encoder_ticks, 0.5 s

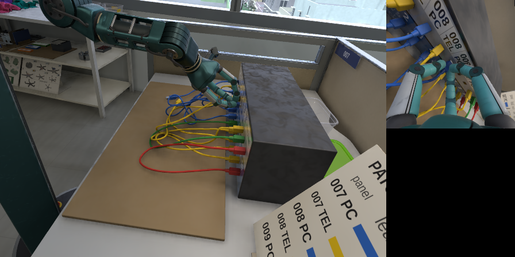R joints 48 -2 88 41 -65 28, 432 -274 126, 59 -54 -59, -37 -84 40, 7, tips 0 -21 153, 5 3 149, -9 5 153. Torso joints 800. Base. Camera -40 -687 442, 52 64 -57, 81 -59 7
2593,2028,3050,2516,1303,2363,7,0,-21,153,5,3,149,-9,5,153,800,0,0,2048

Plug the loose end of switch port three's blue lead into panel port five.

2591,2038,3039,2515,1314,2362,0,0,-8,148,-1,0,146,4,-2,145,800,0,0,2048
